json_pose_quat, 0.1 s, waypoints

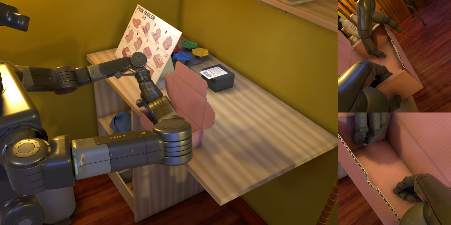R 520 -12 923, -14 -2 -99, 92 36 -14, 79, tips 15 -1 124, 21 94 125, 4 93 124, -13 95 122, -28 96 107. L 552 175 929, 0 -10 -100, 1 100 -10, 20, tips 16 -48 122, 21 -83 125, 4 -84 125, -12 -83 122, -27 -81 109. Base. Camera -66 -849 1797, 47 67 -58, 83 -55 4
{"right": {"position": [0.520, -0.012, 0.923], "rotation": [0.052, -0.565, -0.822, 0.050], "gripper": 0.079, "thumb": [0.015, -0.001, 0.124], "index": [0.021, 0.094, 0.125], "middle": [0.004, 0.093, 0.124], "ring": [-0.013, 0.095, 0.122], "little": [-0.028, 0.096, 0.107]}, "left": {"position": [0.552, 0.175, 0.929], "rotation": [0.001, 0.003, 0.999, -0.048], "gripper": 0.020, "thumb": [0.016, -0.048, 0.122], "index": [0.021, -0.083, 0.125], "middle": [0.004, -0.084, 0.125], "ring": [-0.012, -0.083, 0.122], "little": [-0.027, -0.081, 0.109]}, "base": [0.000, 0.000, 0.000]}

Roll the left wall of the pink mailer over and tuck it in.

{"right": {"position": [0.515, -0.013, 0.905], "rotation": [0.069, -0.568, -0.817, 0.072], "gripper": 0.088, "thumb": [0.015, 0.000, 0.124], "index": [0.021, 0.094, 0.126], "middle": [0.005, 0.109, 0.125], "ring": [-0.013, 0.096, 0.122], "little": [-0.028, 0.096, 0.106]}, "left": {"position": [0.553, 0.176, 0.928], "rotation": [0.000, 0.003, 0.999, -0.047], "gripper": 0.003, "thumb": [0.021, -0.078, 0.103], "index": [0.021, -0.062, 0.122], "middle": [0.004, -0.073, 0.123], "ring": [-0.012, -0.078, 0.122]}}
